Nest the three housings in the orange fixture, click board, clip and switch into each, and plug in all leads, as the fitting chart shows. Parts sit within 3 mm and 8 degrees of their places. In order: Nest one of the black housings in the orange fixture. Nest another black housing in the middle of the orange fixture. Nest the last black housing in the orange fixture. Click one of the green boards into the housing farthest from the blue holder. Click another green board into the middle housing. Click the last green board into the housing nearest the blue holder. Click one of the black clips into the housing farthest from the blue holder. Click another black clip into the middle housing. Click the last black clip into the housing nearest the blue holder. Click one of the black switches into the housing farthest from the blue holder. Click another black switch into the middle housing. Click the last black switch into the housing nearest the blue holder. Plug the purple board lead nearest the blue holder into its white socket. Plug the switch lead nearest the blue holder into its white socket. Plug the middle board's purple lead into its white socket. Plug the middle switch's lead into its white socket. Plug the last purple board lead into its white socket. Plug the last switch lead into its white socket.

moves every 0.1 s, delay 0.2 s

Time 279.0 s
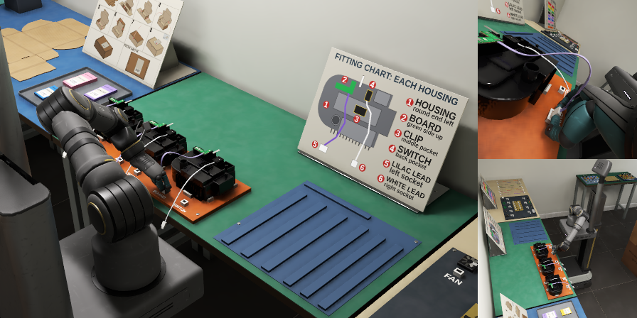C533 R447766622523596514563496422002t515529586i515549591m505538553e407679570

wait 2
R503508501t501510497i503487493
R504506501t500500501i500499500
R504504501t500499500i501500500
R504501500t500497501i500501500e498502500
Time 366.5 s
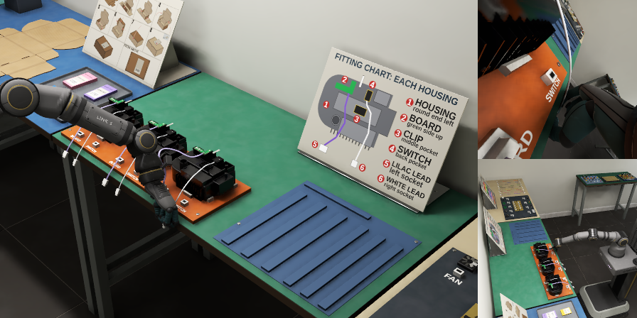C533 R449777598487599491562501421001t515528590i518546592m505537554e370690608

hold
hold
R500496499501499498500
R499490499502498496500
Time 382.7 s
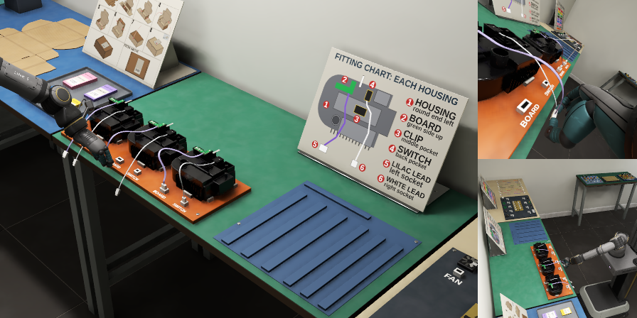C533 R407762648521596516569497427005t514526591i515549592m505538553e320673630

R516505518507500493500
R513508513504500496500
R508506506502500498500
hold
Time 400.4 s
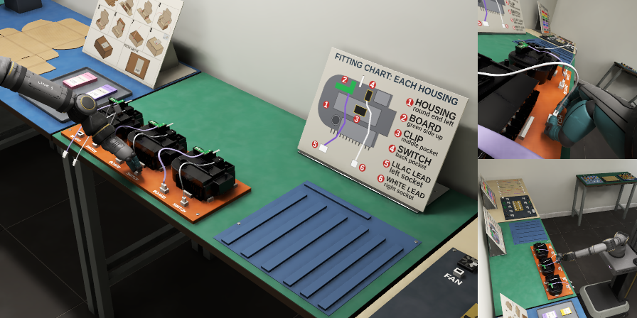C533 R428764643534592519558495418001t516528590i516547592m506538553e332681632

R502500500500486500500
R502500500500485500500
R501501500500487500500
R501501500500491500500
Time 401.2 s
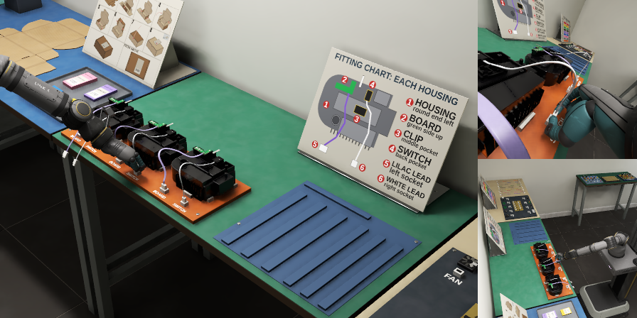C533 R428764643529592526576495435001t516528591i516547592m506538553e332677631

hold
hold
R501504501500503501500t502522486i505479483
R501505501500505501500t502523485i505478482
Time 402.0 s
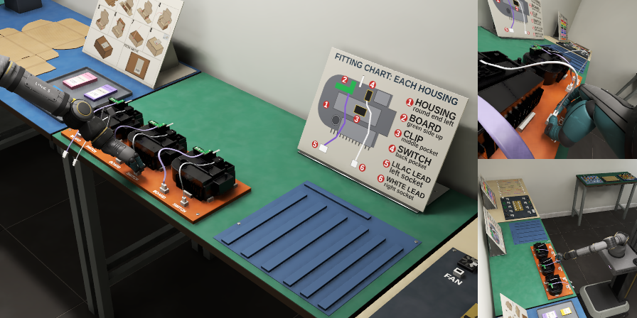C533 R428764643529592526573496432001t516528591i516547592m506538553e332677631

Ri505478481
R501507501
R501507501500499501500
hold
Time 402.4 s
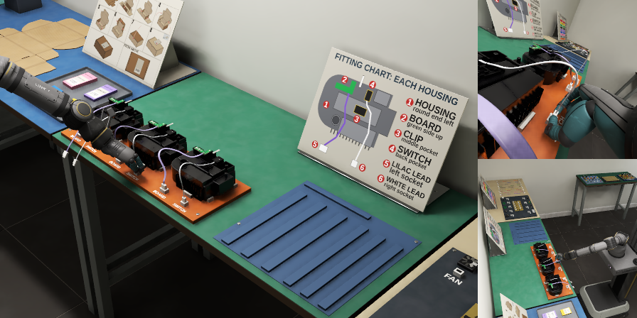C533 R428764643530592525573495431001t516529590i516547592m506538553e332678631

hold
hold
hold
R501502501t500513493i502487492
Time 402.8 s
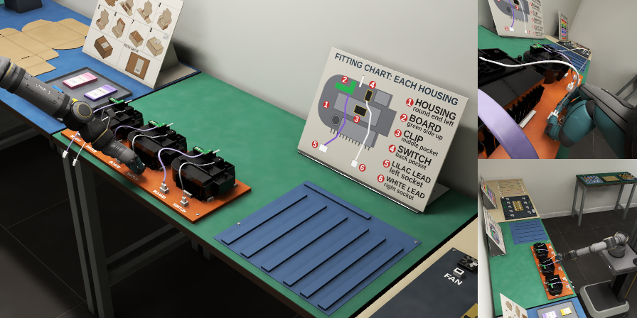C533 R428765643529592526573496432001t517528591i516547592m506538553e332678631

R501500501t500501500i500499500
Rt500499500i500501500
Rt500498500i499502500
Rt500497500i499502500
Rt500497500i500503500
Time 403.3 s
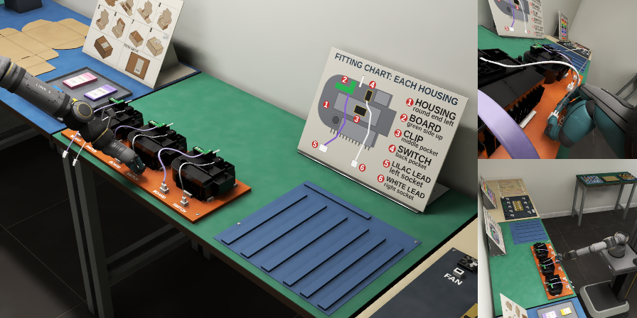C533 R428765643529592526573496432003t516527591i516548592m506538553e332678631

Rt499494500i499509499m500499503
Rt499497500m500499506
Ri499505500m500499506
R499499498t499498500i500502500m500500505
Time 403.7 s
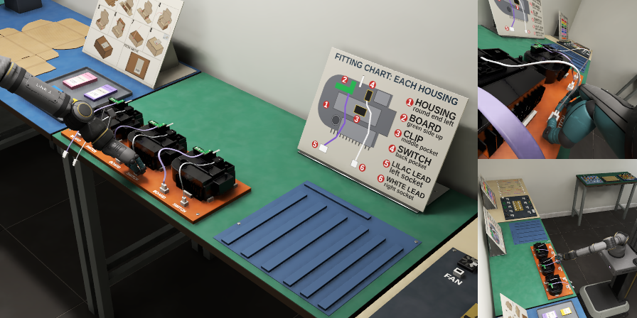C533 R428765643529592526573496432010t516523591i515554592m506537555e332678631

R494495493i500502500m500500504
R487491487t499498500
R474487481
R461485481500501500500
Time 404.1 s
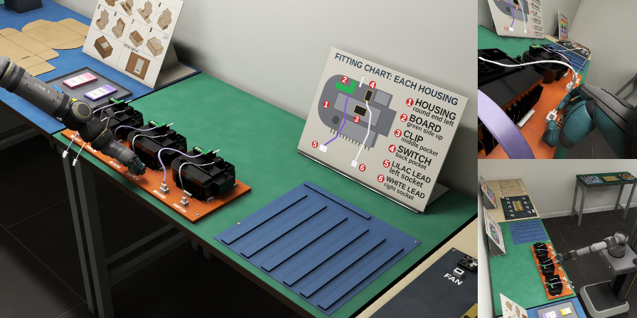C533 R427764642529592526573496432014t515521591i514558592m506536561e332677631

R452489498
R450495519499502501500e461490497
R451500535499502502500e465496498
R451500540
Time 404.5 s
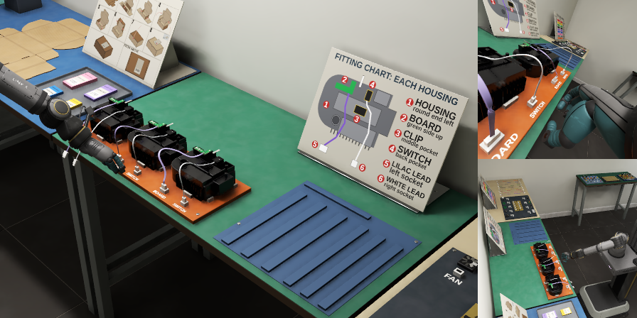C533 R413760638529592526573496432015t514520591i514559592m506536562e320671629

R451501541500501503500
R451501541500501503500
R451501540500502503500
R451500540
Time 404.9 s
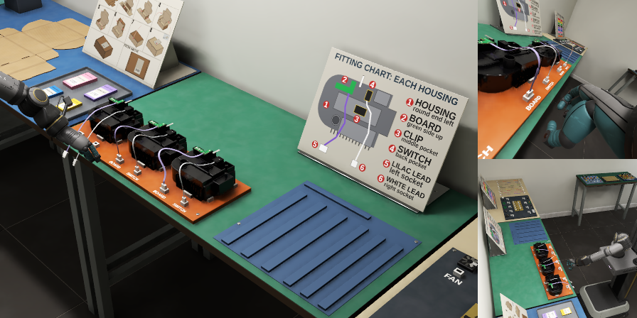C533 R395760652528593525572497430015t514520591i514559592m506536562e308670629

R451500540500501502500
R453501538500501502500
R462501531
R472501523
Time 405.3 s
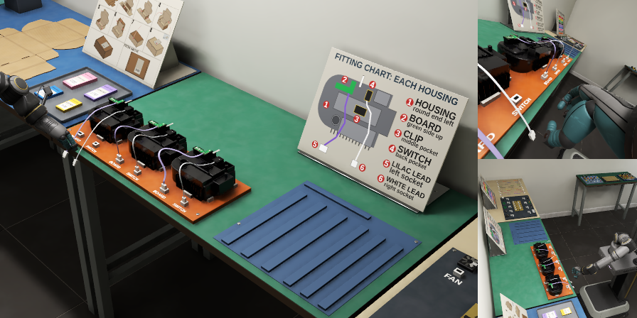C533 R377760667526593524570499429015t514520591i514559592m506536562e299672628

R486500512500500501500
hold
R500500500
hold
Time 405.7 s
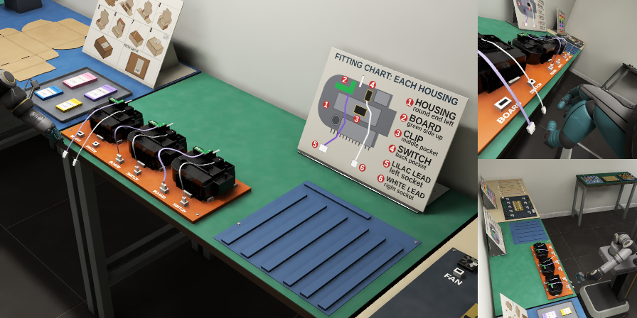C533 R367761674525594524570499428015t514520591i514559592m506536562e296674628

hold
R501501501498501502500
R501503502495501505500
R502507505490502509500
R503511506487502511500
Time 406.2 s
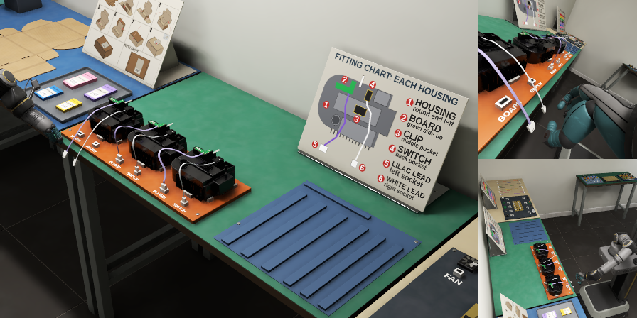C533 R367761675524594523569500428015t514520591i514559592m506536562e296674628

R504513508484503513500
R503514508484503514500
R503514508484503514500
R503513507485502514500
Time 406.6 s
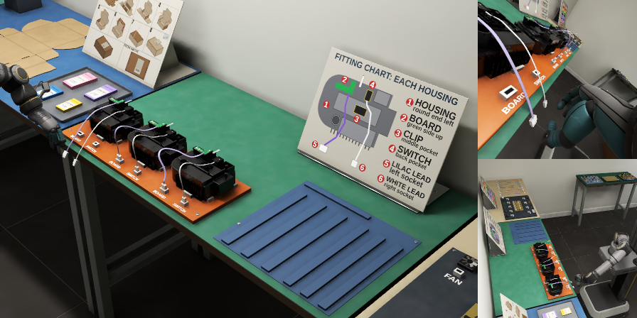C533 R367765677511599506567497426015t514520591i514559592m506536562e305679633

R503511506488502512500
R502508504491501509500
hold
R500501500498500502500
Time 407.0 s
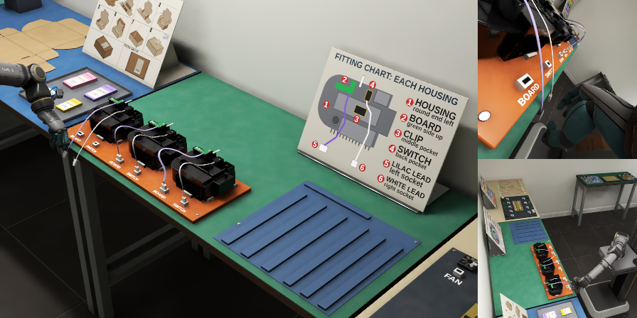C533 R368769679496599489566494425015t514520591i514559592m506536562e318692637

hold
hold
hold
R504507500502502501500
R507514501503504502500
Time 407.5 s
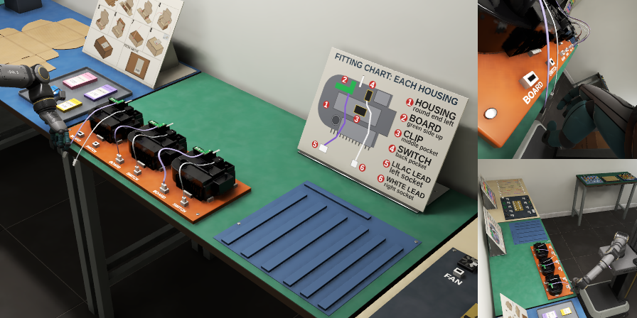C533 R367770679492599485566493425015t514520591i514559592m506536562e322696637

R508517502503504502500
R507513502
R504507502
hold
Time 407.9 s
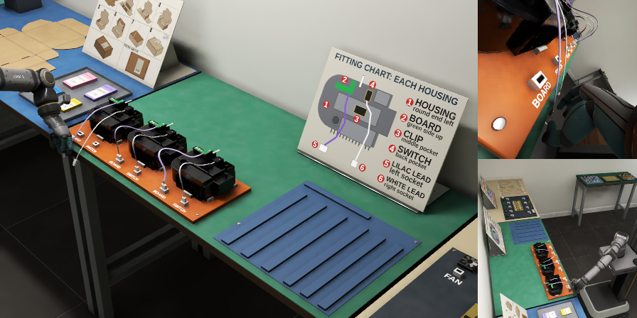C533 R369775680490599488563497422015t514520591i514559592m506536562e325700637

hold
hold
Rt500503500i500497500
Rt500505500i500495500
Ri500495500
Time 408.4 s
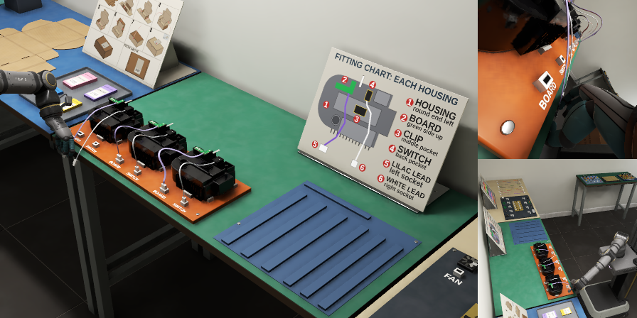C533 R370776680490599488563497422015t514520591i514559592m506536562e326702637

Ri500495500
Ri501495500
Rt500501500i501495500
Rt500502500i501495500
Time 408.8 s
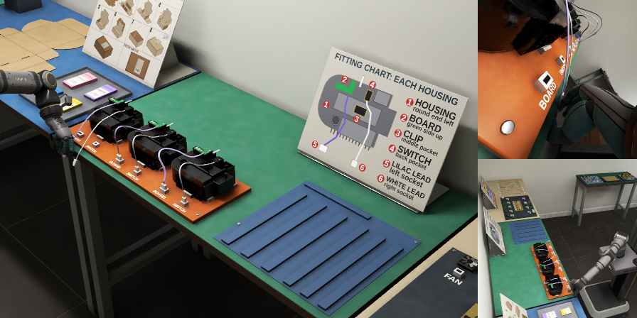C533 R370776680490599488563497422007t515525591i515553592m506536562e326702637

Rt500500499i500498499
Rt501504497i501496497m500500498
Rt501508496i501493495m500500497
hold
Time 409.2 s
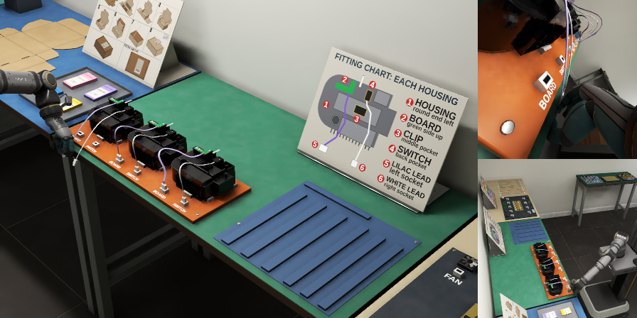C533 R370776680490599488563497422006t514525591i515550592m506536562e326702637

Rt501509497i502491496m500500497
Rt501510496i502491496
Rm500500497
hold
